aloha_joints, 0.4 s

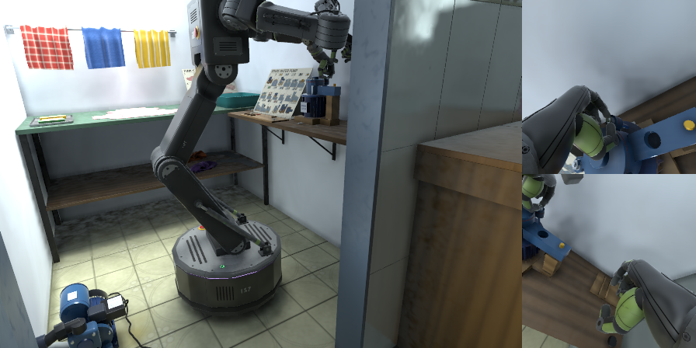R joints 63 50 -54 123 53 -90 52, 473 -184 1036, 0 0 -100, 99 14 0, 23, tips 17 21 106, 17 73 107, 6 44 74, -10 40 66, -21 39 60. L joints 90 24 -99 90 52 -78 87, 581 85 966, 0 1 -100, -97 -25 0, 3, tips 18 -33 106, 18 -58 108, 6 -44 68, -10 -40 61, -21 -39 55. Torso joints 453. Base. Camera -329 -1296 1027, 35 88 -32, 93 -38 -3
[1.567, 0.415, -1.722, 1.569, 0.911, -1.355, 1.525, 0.03, 0.018, -0.033, 0.106, 0.018, -0.058, 0.108, 0.006, -0.044, 0.068, -0.010, -0.040, 0.061, -0.021, -0.039, 0.055, 1.107, 0.880, -0.935, 2.143, 0.918, -1.566, 0.907, 0.24, 0.017, 0.021, 0.106, 0.017, 0.073, 0.107, 0.006, 0.044, 0.074, -0.010, 0.040, 0.066, -0.021, 0.039, 0.060, 0.453, 0.000, 0.000, 0.000]

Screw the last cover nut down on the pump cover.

[1.582, 0.451, -1.742, 1.598, 0.918, -1.267, 1.438, 0.00, 0.018, -0.039, 0.103, 0.020, -0.051, 0.104, 0.006, -0.044, 0.064, -0.010, -0.040, 0.058, -0.021, -0.040, 0.053, 1.108, 0.880, -0.935, 2.144, 0.918, -1.568, 0.908, 0.25, 0.017, 0.020, 0.106, 0.017, 0.074, 0.108, 0.006, 0.044, 0.074, -0.010, 0.040, 0.066, -0.021, 0.039, 0.060, 0.453, 0.000, 0.000, -0.001]
